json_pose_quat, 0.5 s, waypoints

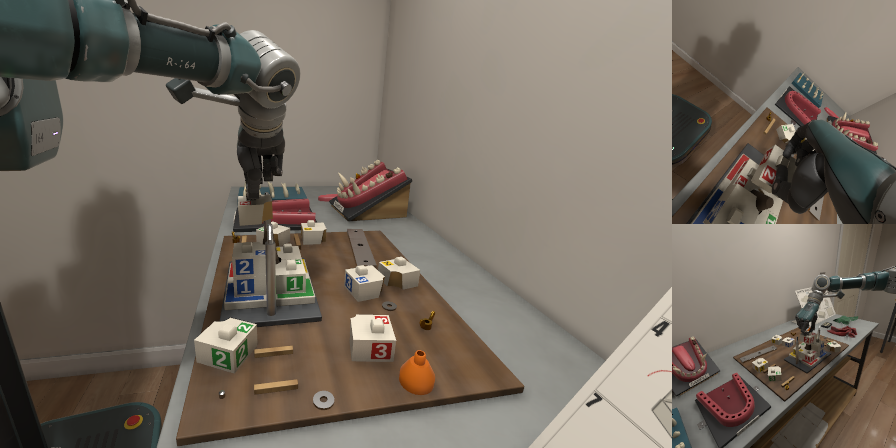R 450 -207 987, 1 -1 -100, 7 100 -1, 4, tips 18 33 106, 18 59 108, 7 45 62, -10 43 56, -22 42 51. Camera 378 -785 1151, 34 88 -34, 94 -35 5
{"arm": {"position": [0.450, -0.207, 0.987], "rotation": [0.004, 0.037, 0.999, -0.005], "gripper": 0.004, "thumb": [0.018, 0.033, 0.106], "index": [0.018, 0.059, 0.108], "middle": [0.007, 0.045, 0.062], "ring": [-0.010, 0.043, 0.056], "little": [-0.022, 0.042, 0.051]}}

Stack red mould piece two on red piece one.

{"arm": {"position": [0.439, -0.207, 0.943], "rotation": [0.002, 0.078, 0.997, -0.004], "gripper": 0.000, "thumb": [0.018, 0.038, 0.103], "index": [0.019, 0.050, 0.104], "ring": [-0.011, 0.042, 0.056], "little": [-0.021, 0.041, 0.051]}}
